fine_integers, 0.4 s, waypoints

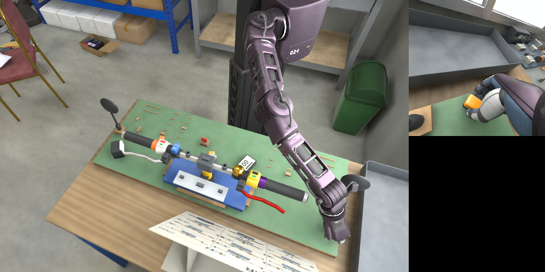R 655 -235 885, -21 25 -94, 96 -13 -25, 23, tips 12 22 105, 20 57 105, 5 57 106, -8 34 56, -18 33 50. Base. Camera 724 -670 1725, -55 23 -80, 45 89 -5
65452,-23494,88541,-21428,-18144,24,2276,1232,2180,10527,1958,5703,10535,501,5729,10575,-837,3398,5579,-1751,3307,5037,0,0,0

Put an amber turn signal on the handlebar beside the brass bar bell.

65468,-23594,89428,-21427,-18141,28,389,1627,5437,9132,1770,4343,10036,503,4227,9878,-837,3397,5279,-1751,3307,4837,-15,-4,-4
